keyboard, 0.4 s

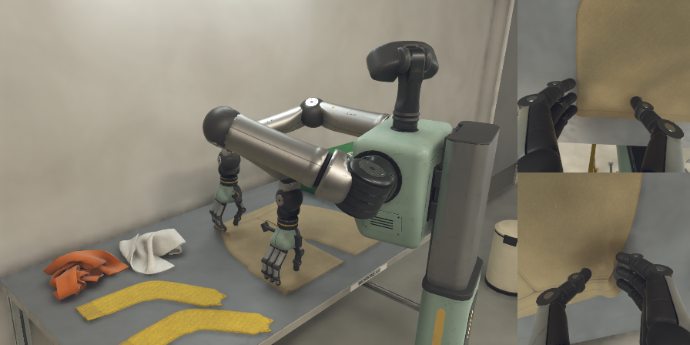R -92 772 1626, -1 100 -1, -87 -1 -50, 36, tips 0 -28 145, 23 27 147, 0 26 147, -23 27 147. L 90 781 1318, -2 100 -1, 74 2 68, 81, tips 0 50 145, 23 -49 147, 0 -49 147, -23 -49 147. Base. Camera 814, 1 34 94, 100 -2 0

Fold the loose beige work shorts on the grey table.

R> d1 f1 s1 j1 z8 thumb 0 -4 0 index 0 3 0 middle 0 3 0 ring 0 3 0 L> thumb 0 1 0 middle 0 -1 0
